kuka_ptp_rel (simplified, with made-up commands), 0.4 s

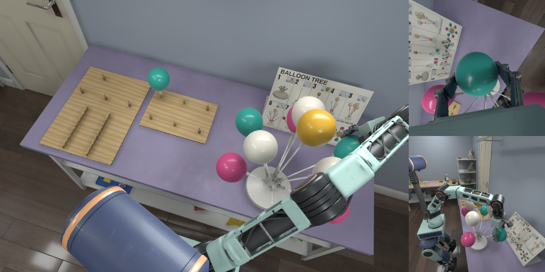R joints 50 39 18 58 -3 76 17, 538 -384 337, 20 2 -98, -79 -59 -17, 96. Torso joints 377. Base. Camera -66 29 1225, 48 10 -87, 29 -96 5

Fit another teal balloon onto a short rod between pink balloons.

PTP_REL {A1 0.57, A2 -1.56, A3 0.18, A4 4.64, A5 0.64, A6 -2.71, A7 -0.02}
GRIP(91.2)
